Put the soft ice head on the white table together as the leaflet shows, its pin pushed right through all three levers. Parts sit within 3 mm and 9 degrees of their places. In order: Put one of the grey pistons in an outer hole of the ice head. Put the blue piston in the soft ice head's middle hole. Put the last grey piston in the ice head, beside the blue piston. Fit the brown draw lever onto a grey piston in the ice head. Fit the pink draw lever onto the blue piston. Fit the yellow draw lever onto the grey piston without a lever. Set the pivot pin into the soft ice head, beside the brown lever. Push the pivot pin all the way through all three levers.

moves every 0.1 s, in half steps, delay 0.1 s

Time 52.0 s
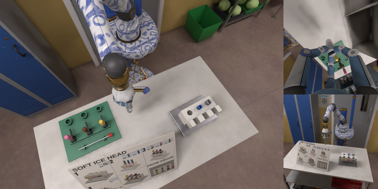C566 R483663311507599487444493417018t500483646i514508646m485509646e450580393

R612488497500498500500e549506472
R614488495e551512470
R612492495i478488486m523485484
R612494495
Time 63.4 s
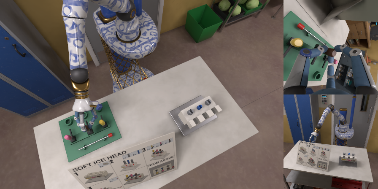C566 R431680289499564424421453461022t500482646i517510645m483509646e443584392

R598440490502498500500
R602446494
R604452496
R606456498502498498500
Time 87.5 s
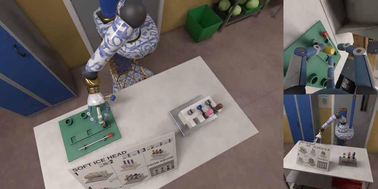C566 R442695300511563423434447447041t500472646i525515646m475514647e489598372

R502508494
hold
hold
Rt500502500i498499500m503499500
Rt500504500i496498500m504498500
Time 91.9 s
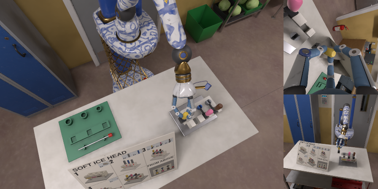C566 R544661298515568428437451440021t500481646i515509645m484509646e502576403

R564506499
R540506500500498500500
R518502499
hold
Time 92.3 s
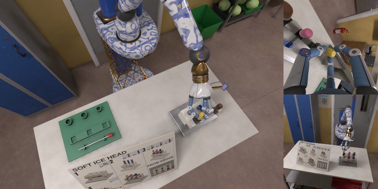C566 R559663297515569429438451439021t500480646i515509645m484509646e508580399

hold
hold
R502506502502494500500
R506514504502490502500
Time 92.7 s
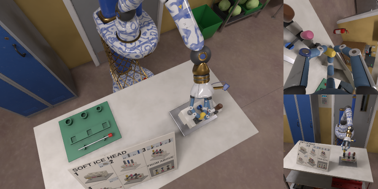C566 R560663297516569429438451439021t500481646i515509645m484509646e508580399

R504518504502492502500t500515493i485492493
R502518502
R500520500
R500524502
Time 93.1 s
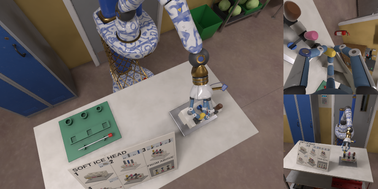C566 R561667298518570431441451435021t500481646i515509646m484509646e508581398

R500526502
R500528500
R500524500
R500518500
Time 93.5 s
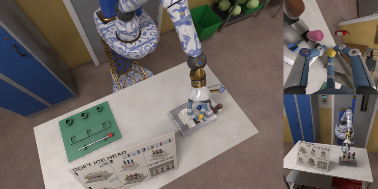C566 R561673298518570431441451435021t500481646i515509646m484509646e512583398

R500508500
hold
hold
R500500500t500511495i489493494m514491493
R500498500t500504498i496498498m505497498
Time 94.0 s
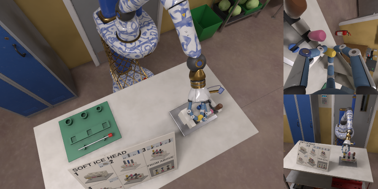C566 R561674298518570431441451435021t500481646i516509646m484509646e514584398

Rt500499500i501500500m499500500
Rt500499500i501501500m499500500
Rt500498500i501501500m499501500
Rt500498500i502501500m498501500
Rt500494500i505503500m494503500
Rt500493500i507504500m493504499
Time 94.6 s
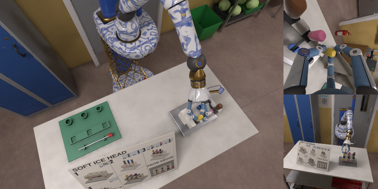C566 R561674298518570431441451435027t500478646i518510646m482510647e513584398

Rt500495500m495503499
Rm497502500
R498494502
R498484506
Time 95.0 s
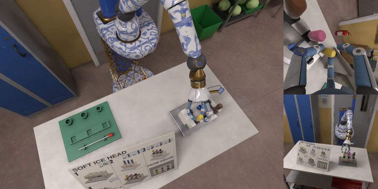C566 R561674298518570431441451435041t500471646i524514646m475514646e513584398

R497468512
R493456518
R493458518
R497470514
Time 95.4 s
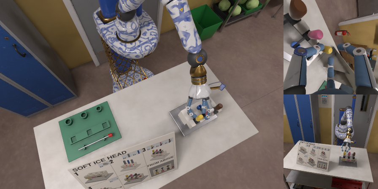C566 R560668300518570431441451435041t500471646i525514646m475514646e509580400

R500484506
hold
hold
hold
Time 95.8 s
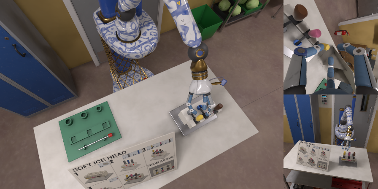C566 R560663302518570431441451435041t500471646i525514646m475514646e507578402

hold
Rt500499501i501501501m499501501
Rt500489503i509505503m491505503
Rt500471505i525514505m476514505
Rt500460502i534520502m463522501
Rt500462498i534520498m464521497
Ri525514495m476514495
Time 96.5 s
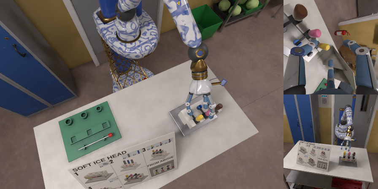C566 R560663302518570431441451435093t500444651i546527651m453527652e507578402

Rt500487496
Rt500493497
hold
Rt500498500
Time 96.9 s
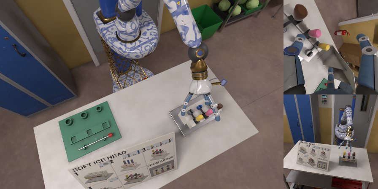C566 R560663302518570431441451435142t500419647i570540647m430541647e507578402

R494498500t500509501i496498500m503498500
R484494501t500514501i491495500m508495500
R466494499502496504500t500512500i490494500m510494500
R438502495504490508500t500508499i490495499m509495499
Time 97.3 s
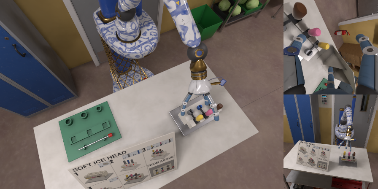C566 R558663302518570431441451435136t500426647i566538647m433539647e506578402

R411512486504486512500t500505499i490495499m509495499
R395522482507482514500t500505500i490494500m509495500
R389528479509482516500t500505500i489493500m510494500e412496464
R387530477509482518500t500507500i489493500m511494500
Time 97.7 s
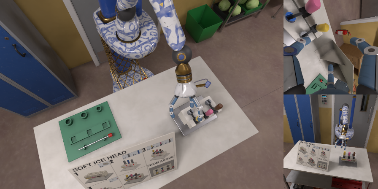C566 R542665300519573435452449428111t500435647i553531646m445532647e495575400

R389532475509480518500t500508500i489494500m510494500
R391536477511480518500t500508500i489494497m510494500
R389536475511480518500t500508500i489494493m510494495
R389536475509480516500t500508500i489494489m510494492
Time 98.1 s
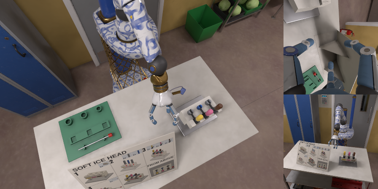C566 R519672296519580443469449420085t500444647i540523646m457524647e476577391

R389538475509480516500t500509500i489494489m511494488e405538470
R391540477509480516500t500511496i490494493m511494490e405544472
R391540477507480514500t500512492i491495497m510494494
R391540479506480512500t500512488i495497499m509495497
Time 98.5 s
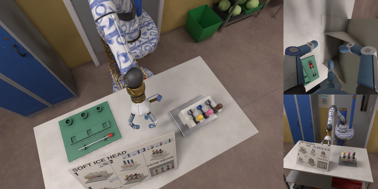C566 R496680291518585451488452413056t500455646i526515633m472516635e456585385

R393542480506478512500t500512490i495497500m505497500
R393544480507478514500t500510494i496497500m505497500
R393544480507478514500t500507498i496498500m504497500
R395544480506478512500t500505499
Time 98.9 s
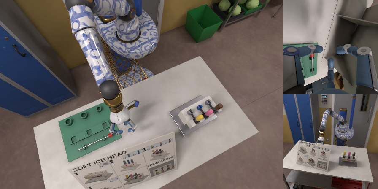C566 R473689287518589457506456411034t500471633i519511633m480512633e439596381

R395544480506480512500t500504500m502499500e443570488
R397544478504480512500t500506500
R399544478504480512500t500503499i498499499m502499499
R405542478504482512500t500501500i499500500m501500500
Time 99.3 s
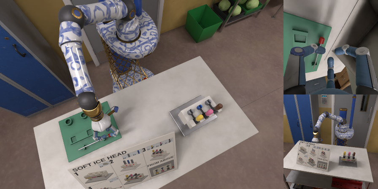C566 R451698282517592464524461411025t500477633i517510633m483510633e427611379

R419536479504486512500t500501499i499499499m501499499
R443526484502490508500t500504498i496497497m505497497
R468514491t500501500i501500500m500501500
R486506497500498502500t500501501m499501501
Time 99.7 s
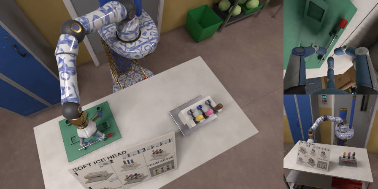C566 R434705278515594468536465414020t500480632i515509631m485508632e424623375

hold
Ri501501501
hold
Rm499500500
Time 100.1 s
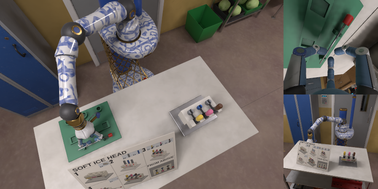C566 R432706278514594469537465414022t500481633i517510632m484509632e424624375

hold
R504506498
R510514496500498500500
R514524491500496500500
R514530489
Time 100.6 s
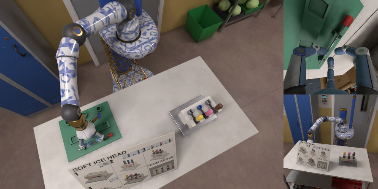C566 R434708277515594469538465414022t500481633i517510632m484509632e425625374

R510528490
R508524492
R502516496
R500506498
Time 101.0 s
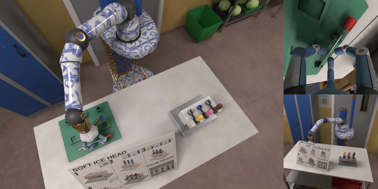C566 R436714275515594469539465415022t500481633i517510632m484509632e427629371

hold
Rt500501500i499499500m501500500
Rt500505500i496498500m504498500
hold
Rt500505500i496498500m504498500
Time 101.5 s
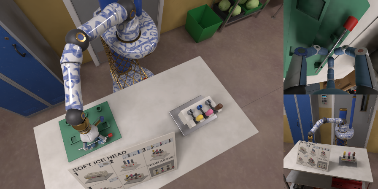C566 R435714275515594469539465415017t500484633i515509633m485508633e427630371

Rt500504500i496497500m504497500
Rt500499500i496497500m504497500
Ri496497500m504497500
Ri495497500m505497500
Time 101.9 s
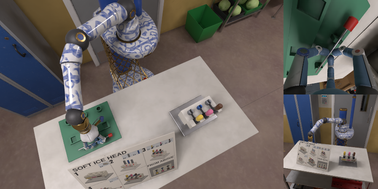C566 R435714275515594469539465415009t500486633i510506633m490506633e427630371

Ri495497500m505497500
Ri495497500m505497500
Rt500503498i497498497m503498497
Rt500506496i494496493m506496493
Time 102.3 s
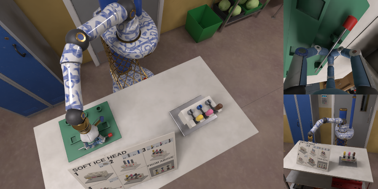C566 R435714275515594469539465415005t500485633i507504634m493504634e427630371

Rt500509495i490495490m510495490
Rm510495491
Rt500508496i490494492m511495492
hold
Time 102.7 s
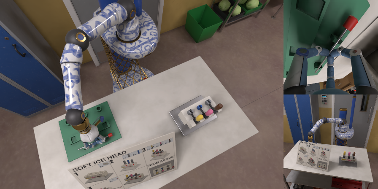C566 R435714275515594469539465415003t500487632i507504632m493503632e427630371

hold
R502488500
R504470502
R516446507498500498500t500508495i490494492m510494492e491464520
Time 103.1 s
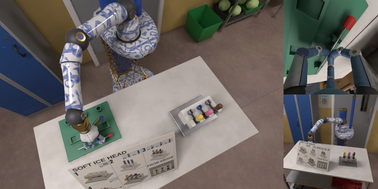C566 R436713275515594469539465415001t500487632i506503632m494503632e427629371

R531428517496500496500
R551424526494498496500
R571428533494498496500
R584438539494500496500
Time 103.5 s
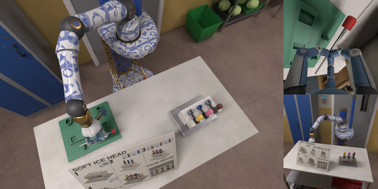C566 R444698279517592465539462416001t500488632i506503632m494503632e425618376

R590448540494500494500
R596454542496498494500e519440527
R598460542496498494500e525446523
R600464540494498494500e535444521
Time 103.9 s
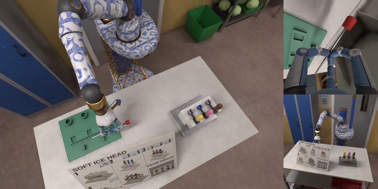C566 R464688288519590462538457418001t500488632i506503632m494503632e429602383

R602468540494500494500e543446518
R604470540494500496500e549450516
R606472540494498496500e555454516
R604476540496498494500e559456514
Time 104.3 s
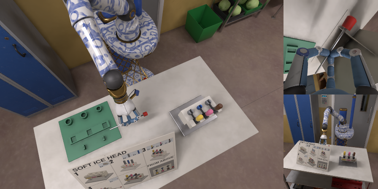C566 R485681296521588457536452420001t500488632i506503632m494503632e439590387

R604478540496498494500e565458513
R606480540494498494500e569462515
R608482538494498494500e573466515
R608484538494498494500e575470515
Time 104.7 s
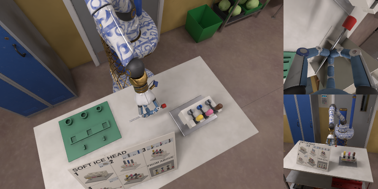C566 R507677305524585453535448423001t500488632i506503632m494503632e453581390

R608486538494498494500e579474517
R608488538492498494500e581480519
R608490538492498494500
R608492538494498494500
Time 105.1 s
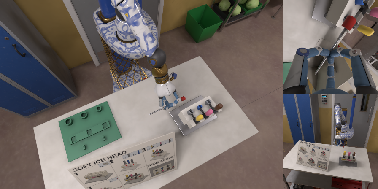C566 R530675312528582449534442426001t500488632i506503632m494503632e470575394

R608492538494498494500
R610494535492498494500
R610496535492498492500
R611500533492498492500e575510519
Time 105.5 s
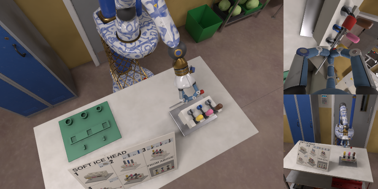C566 R553673319532578445533437429001t500488632i506503632m494503632e488574399

R611502533492498492500e569516511
R609502531492498492500
R609506531492498492500
R611508527492498492500
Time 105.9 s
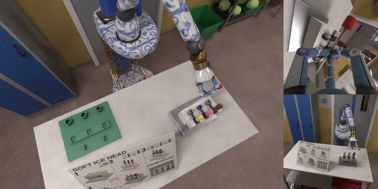C566 R576674326536573442530432434001t500488632i506503632m494503632e503577402

R611512525492498492500
R609516521492498490500
R607522518492498490500
R605530512492498492500
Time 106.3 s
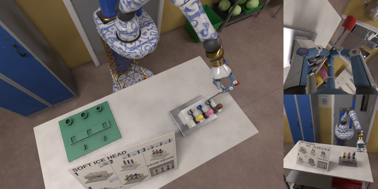C566 R600677331540567438527427438001t500488632i506503632m494503632e516584400

R598540504492498494500
R576548491492498494500
R551552482494498494500
R527544479
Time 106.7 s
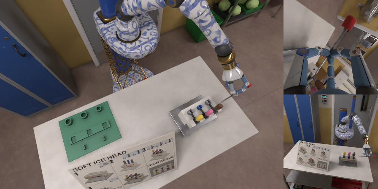C566 R618686330543562435525422442001t500488632i506503632m494503632e530598398

R513532483
R502516490
hold
R498500498
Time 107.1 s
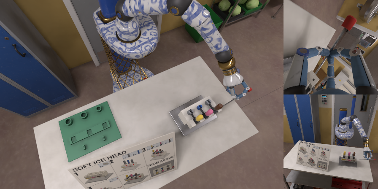C566 R621692327544561435525422443001t500488632i506503632m494503632e534605396

hold
hold
R494500496496502502500
R488500493494504506500
R486500491496506508500
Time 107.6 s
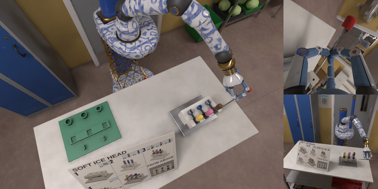C566 R620692327544561434525421444001t500488632i506503632m494503632e534606396

R486500491496506508500
R488500493
R488498495
R486498493
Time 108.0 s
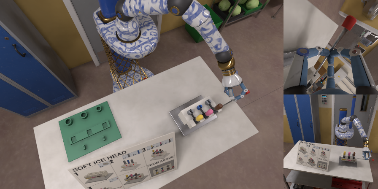C566 R618693325538561431527421445001t500488632i506503632m494503632e535606396

R484500491
R480500489
R473498485
R467498483
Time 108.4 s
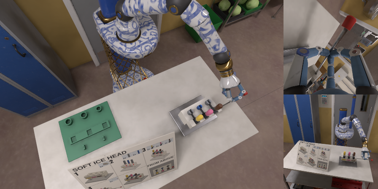C566 R614693323538561431527421445001t500488632i506503632m494503632e533604396

R465500483
R465500483
R467498483
R475500487
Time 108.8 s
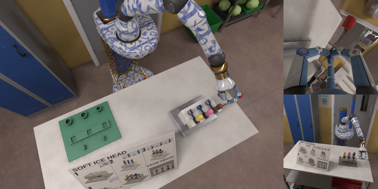C566 R607692320538561431527421445001t500488632i506503632m494503632e530601394

R488500493
hold
R498498498
hold
